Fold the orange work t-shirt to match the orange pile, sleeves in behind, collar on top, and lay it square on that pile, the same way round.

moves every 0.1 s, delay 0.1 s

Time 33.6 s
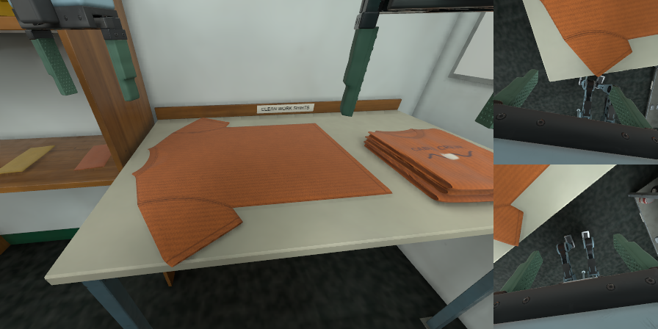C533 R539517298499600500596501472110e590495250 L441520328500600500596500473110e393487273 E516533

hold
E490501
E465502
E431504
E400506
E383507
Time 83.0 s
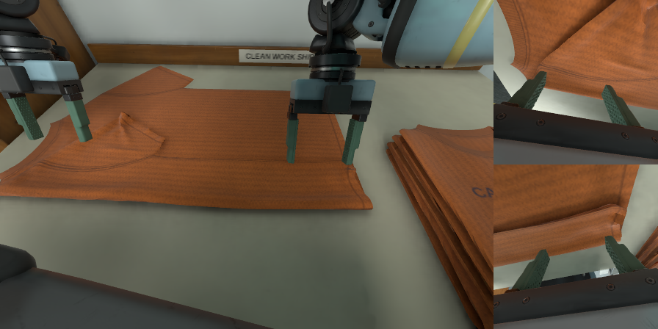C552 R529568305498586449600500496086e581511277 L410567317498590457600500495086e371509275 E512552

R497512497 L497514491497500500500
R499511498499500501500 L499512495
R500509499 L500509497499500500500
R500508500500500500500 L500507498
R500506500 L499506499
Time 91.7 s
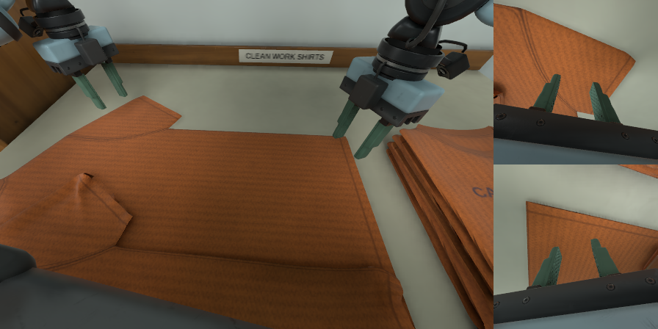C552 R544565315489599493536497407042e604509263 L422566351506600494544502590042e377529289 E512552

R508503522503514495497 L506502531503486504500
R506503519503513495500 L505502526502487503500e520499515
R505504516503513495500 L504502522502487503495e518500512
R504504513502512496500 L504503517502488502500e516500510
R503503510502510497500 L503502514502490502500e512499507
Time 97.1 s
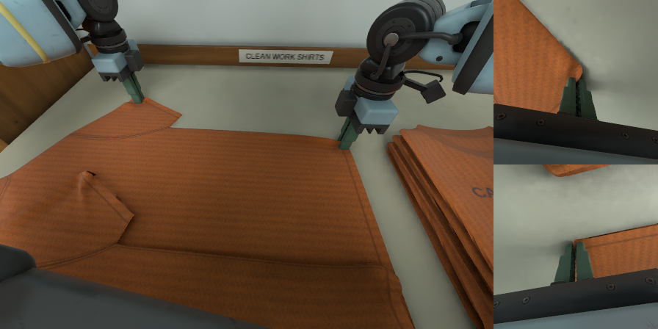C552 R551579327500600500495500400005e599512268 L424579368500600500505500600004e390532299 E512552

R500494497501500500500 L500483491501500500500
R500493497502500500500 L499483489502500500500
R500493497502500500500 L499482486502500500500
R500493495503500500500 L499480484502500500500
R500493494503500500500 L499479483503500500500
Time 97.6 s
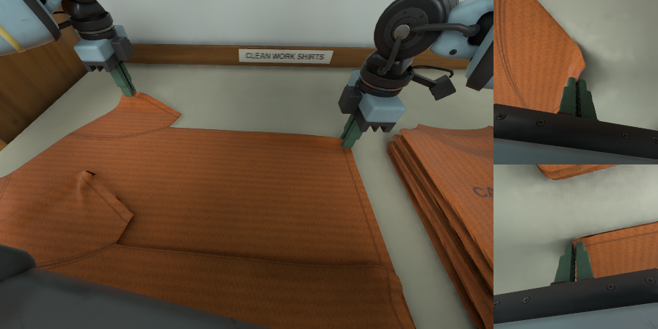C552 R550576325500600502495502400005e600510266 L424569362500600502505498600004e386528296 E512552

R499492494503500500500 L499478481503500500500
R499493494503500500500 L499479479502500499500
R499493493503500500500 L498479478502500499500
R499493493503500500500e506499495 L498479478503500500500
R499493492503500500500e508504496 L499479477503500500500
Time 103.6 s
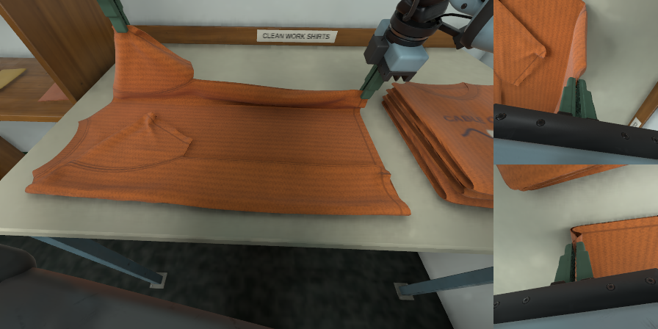C552 R566565354500598521496521402005e597519272 L438535362501598520504479598004e394504292 E512552

R503500506 L503500506e505503504 B494501500
R502499505 L502500504 B495501499
L500501503 B496501500
R501501502 L501500502
hold
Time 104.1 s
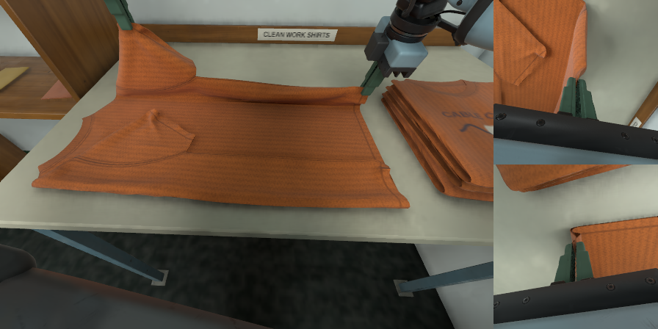C552 R567565356500598521496521402005e594519273 L439535364501598521504479598004e396504294 E512552

L500500501
L500500501
hold
hold
hold
hold
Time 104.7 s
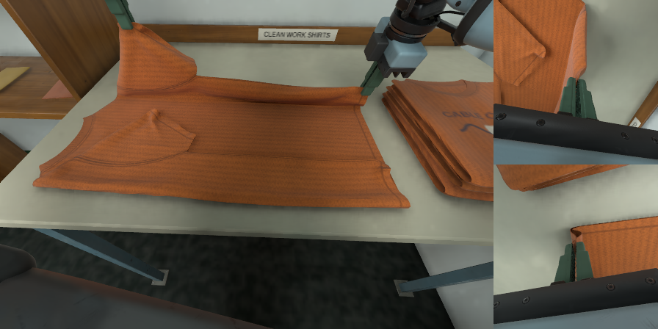C552 R567565357501598521496521402005e594520274 L439535365501598521504479598004e396504294 E512552

hold
R500501498501500500500 L500503495501500500500
R500502497503500500500 L499507490502500500500
R500502496504500500500 L498509486503500500500
R500503496505500500500 L499510484503500500500
R500504495505500500500 L499511482503500500500
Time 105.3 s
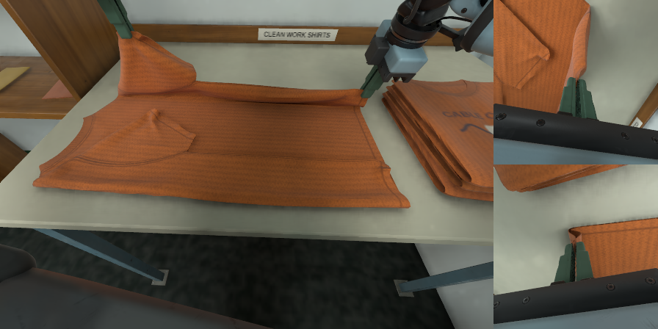C552 R567566356501597524496524403005e597520272 L439537361501597523504477597004e392505291 E512552

R500504494506500499500 L499513481504500499500
R499503494506500499500 L499514480504500499500
R499504494506500500500 L499516479504500500500
R500505494507500500500 L499516479504500500500
R500506494507500500500 L498517479504500500500
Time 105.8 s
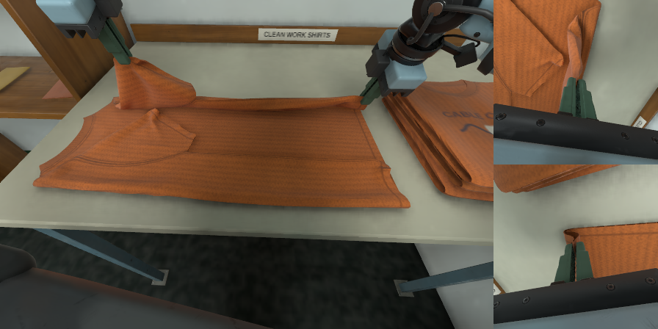C552 R567568352502593536496536407005e605520267 L438545350501595531504469595003e381509285 E512552

R499505494506500500500 L498518478504500500500e482513489
R499505494505500500500 L498519478503500500500
R500506494505500500500 L499519478503500499500
R500506494505500500500 L499519479504500499500
R500505494505500500500 L498519479504500500500
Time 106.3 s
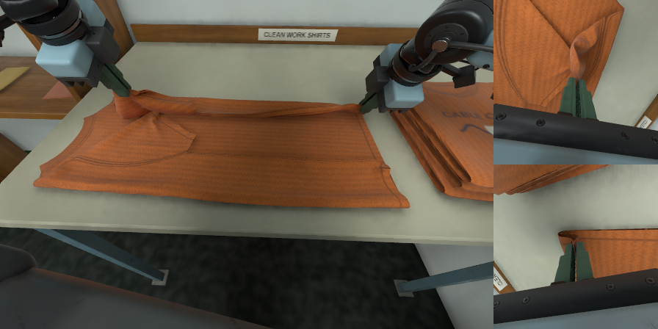C552 R567571349502589546496546411005e611521262 L438556338502592538504462592003e372515279 E512552

R499505495505500500500 L498519480503500500500
R499505495504500500500 L499518481503500500500
R499505495504500500500 L499517482503500500500
R500505496504500500500 L499517484502500500500
R500505496504500500500 L499516486502500500500
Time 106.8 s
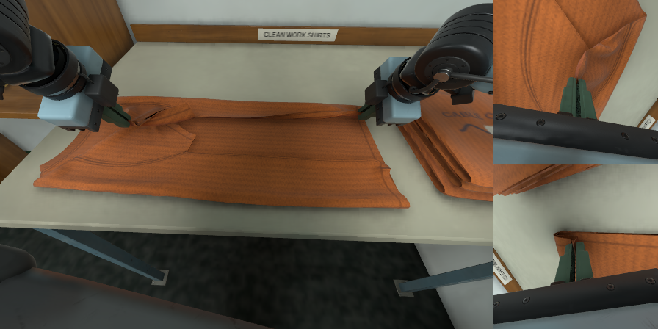C552 R566574346502585553496553416005e615523259 L437565328502590544504456590003e366520274 E512552

R500504497503500500500 L499514487502500500500
R500503497502500500500 L499511489
L499506494501500500500
R500501499501500500500
hold
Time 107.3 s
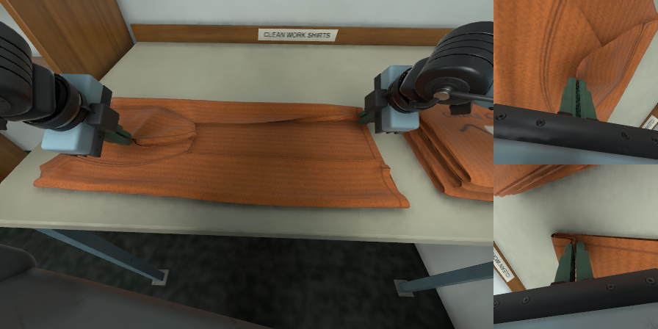C552 R567575345502582557496557418004e617524257 L437571323502588547504453588003e363524271 E512552

R500500500 L500500500
hold
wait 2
R500500498 L500501497
R500500496501500500500 L499501494
R500500494502500500500 L499502492
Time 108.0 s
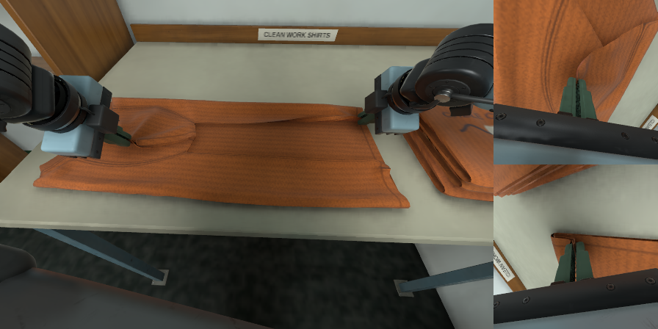C552 R567575344502582557496557418004e617524257 L437571322502588547504453588003e363524271 E512552

R499501494502500500500 L499502490
R499501493502500500500 L499502489
R500501493502500500500 L499502490
R500501494502500500500 L500502492
R500501496 L500501493
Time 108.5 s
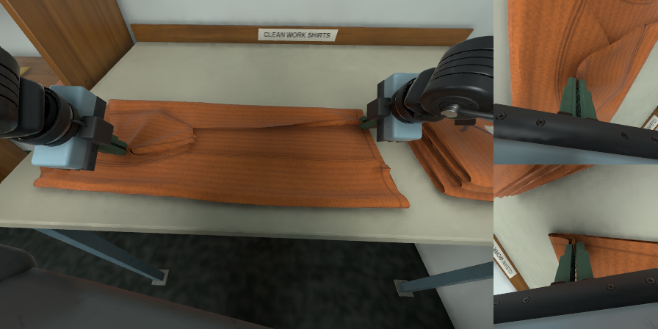C552 R566576341502579561496561421004e620525254 L436572317502588547504453588003e362525269 E512552

Le498504499
R500500499e500497499
Re500496499
L500500500
hold
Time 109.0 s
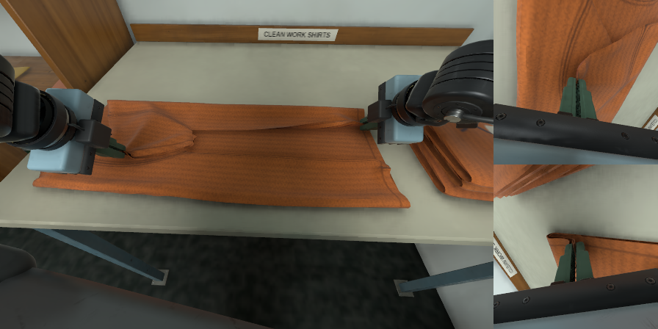C552 R566576340502579561496561421004e620524253 L436572315502588547504453588003e361526268 E512552

hold
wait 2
R500500498 L500501500499500500500
R500500497 L500501499498500500500
R500500496 L500502499498500500500
R500500496 L500501500498500500500
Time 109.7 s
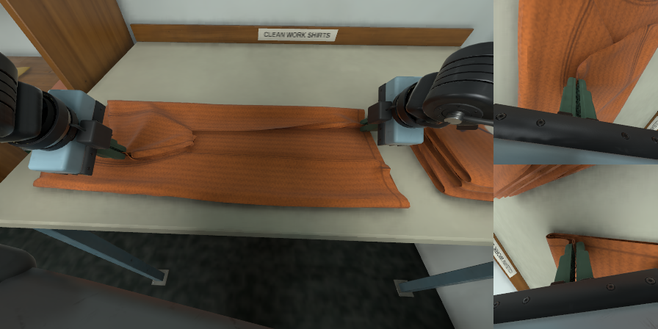C552 R566576339502579561496561421004e620524253 L436573315502589545504455589003e361526269 E512552

L500501500
hold
hold
R500500500501500499516 L500500500500500500517
hold
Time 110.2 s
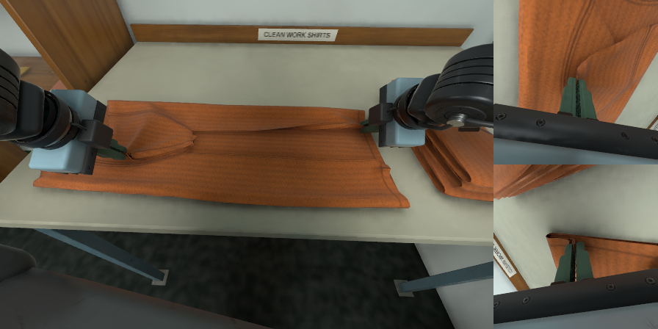C552 R566576338503579561496561421005e621524252 L436573315502590544504456590005e361526269 E512552

R500500500500500500500
hold
R500501500
hold
R500501498 L499500499499500500500
R499500495498500500500 L499500495496500500500
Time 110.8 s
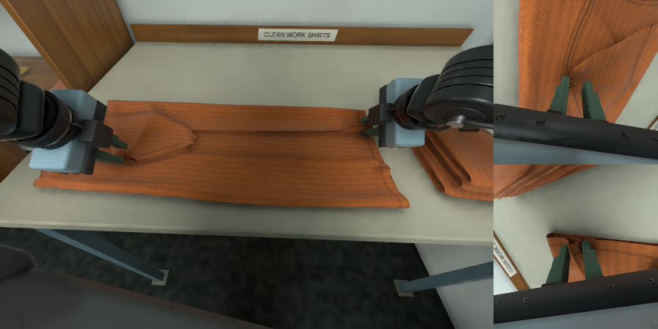C552 R566576338503579562496562421020e621525253 L436573315502590544504456590020e361526269 E512552

R499499491496500500503 L500499491493500500503
R499498489494499500500 L500498488491500500500
R500497487493500500503 L500497487489500501500
R500495486493500501500 L499496488488500501500
R500493486492500501500 L499494490487500501503
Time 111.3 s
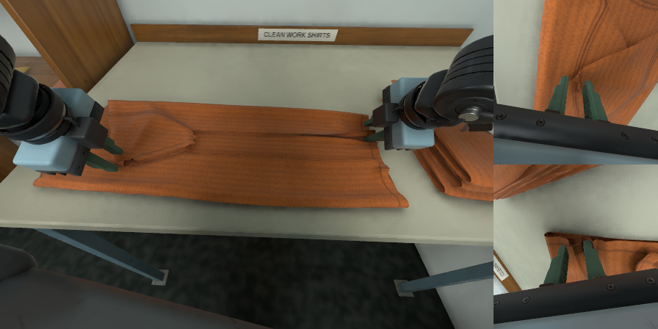C552 R566575333503584554497554416024e621523252 L436572310501596529504471595023e362524269 E512552

R500489487488500500500 L499491492487500501500
R498485487485500500504 L500489494488500500500
R496482488484500501500 L499486496490500500500
R496479489485501501500e488484507 L498484497490500501504e505495506
R496480491487500500500 L498484498491500501500
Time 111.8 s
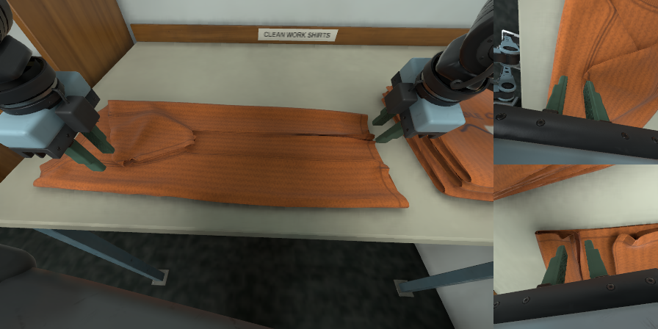C552 R565567326501595532496532405028e619518253 L435566306500600508504492600030e364520271 E512552

R497484493490500500500 L499487500493500500500
R498491496494500500500 L500492500
hold
R500499500
hold
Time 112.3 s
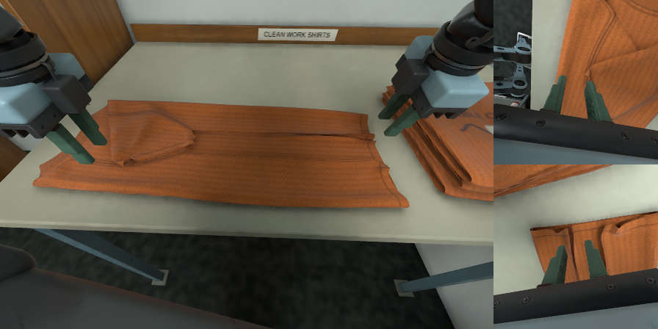C552 R564562323501598520496520402028e615513255 L435561306500600500504500600030e366518273 E512552

hold
R500501501500500500510
R500503503499500500500
R500505506497500500512
R500506509496500500500
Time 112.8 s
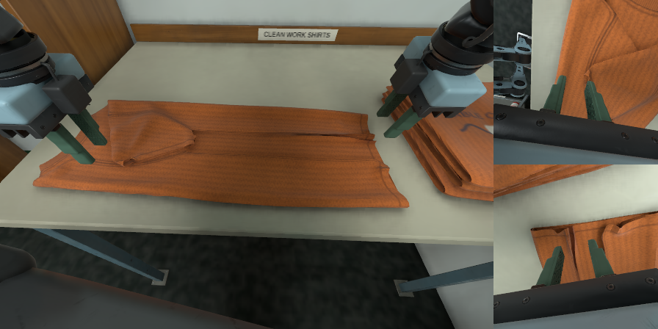C552 R564562324501598520496520402038e614514256 L435561306500600500504500600030e366518273 E512552

R500508510495500500515
R499510509494500500500
R500511508494500500508
R500512506495500501500
R500514504496500500500
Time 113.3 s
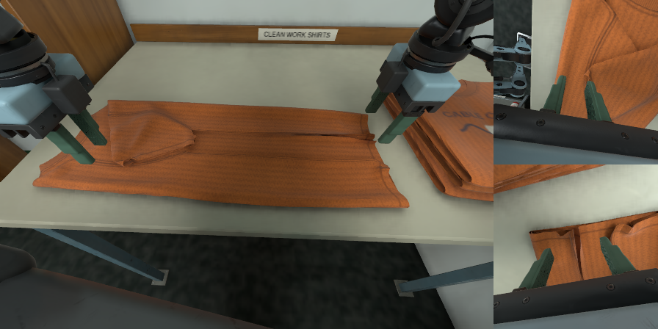C552 R563566328501599510496510401072e610516261 L435562306500600500504500600030e366518273 E512552

R500515503497500500500
R500515502498500500500
R500516502
R500515501499500500500
R500514500
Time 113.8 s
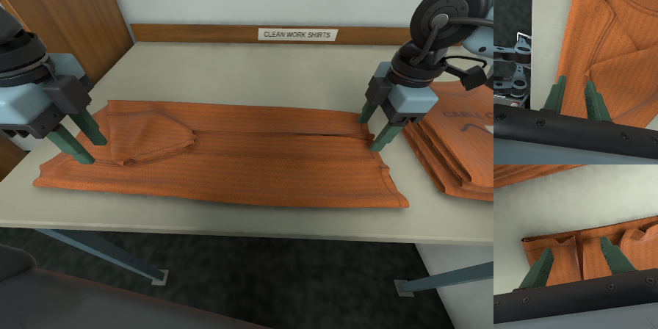C552 R564575330500600505496505400072e608520264 L435562306500600500504500600030e366518273 E512552

R500511500499500500500
R500507500
hold
hold
R500502501500500500506
R500502503500500500511e498496500
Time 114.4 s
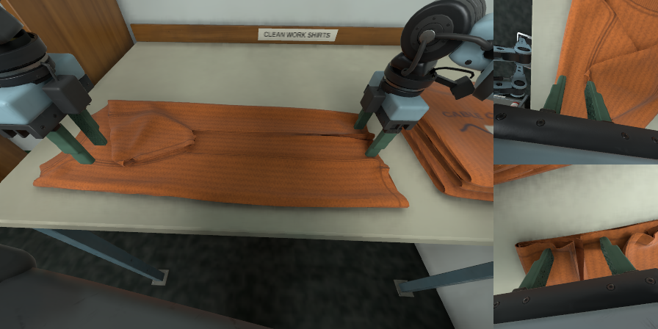C552 R564579330500600503496503400072e608522265 L435562306500600500504500600030e366518273 E512552

R500502504e498499501
R501502503500500500505e499501501
R501502503
R501502503500500500506
R500502504
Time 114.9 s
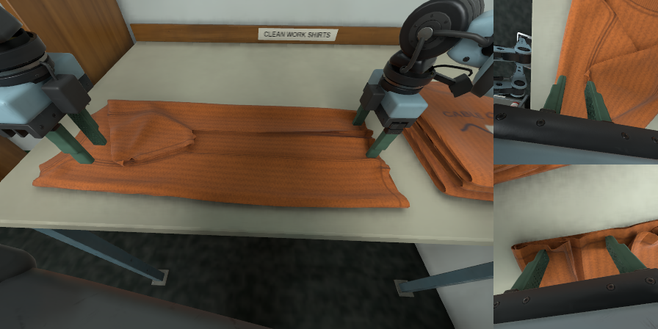C552 R564579331500600503496503400088e607521266 L435561306500600500504500600030e366518273 E512552

R500502504500500500505
R500502503
R501502503
hold
hold
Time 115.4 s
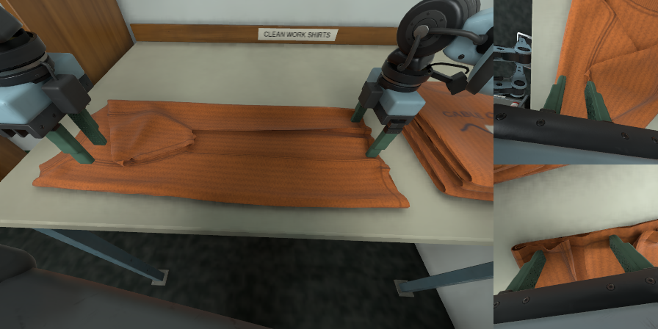C552 R564579333500600503496503400099e605522267 L435561306500600500504500600030e366518273 E512552

hold
R500497500 L500499501500502500500
R500492500 L500497501500503500500
R500487500 L501496501500503500500
R501486500501500500503 L501495501500504500503
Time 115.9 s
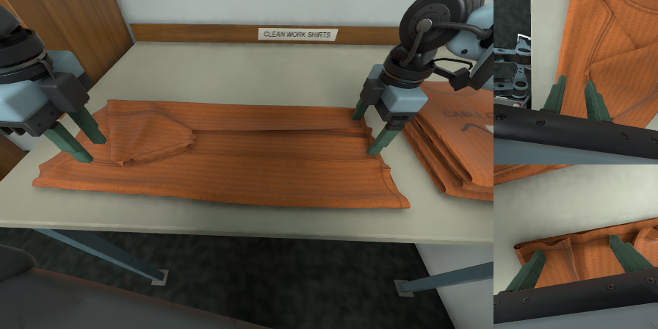C552 R564576333500600503496503400099e605521267 L435560306500600500507500600030e366518273 E512552

R501487499 L501495501500505500500
R501490497 L501495501500505500500
R501493492499500500500 L501494501500505500500
R501496487498500500500 L501494501500506500500
R501497482498501500500 L502494501500506500500
